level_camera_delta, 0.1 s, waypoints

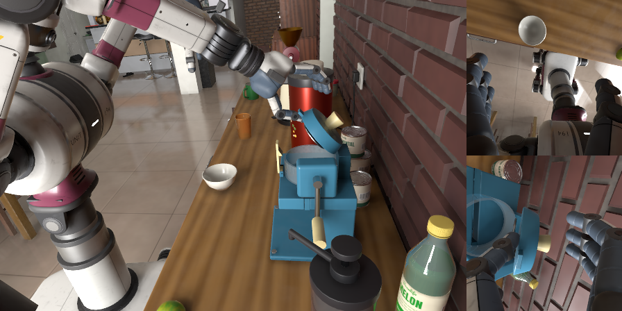R 138 235 639, 75 65 13, 62 -76 19, 57, tips 0 -40 145, 23 35 147, 0 35 147, -23 36 146. L -119 151 823, 0 100 0, -3 0 -100, 126, tips 0 76 145, 23 -74 147, 0 -74 147, -23 -74 147. Camera 593, -6 48 88, 99 12 0

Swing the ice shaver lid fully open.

R540470480506497500485t500508499i500500500m500500500r500500500 L500500499500500500500
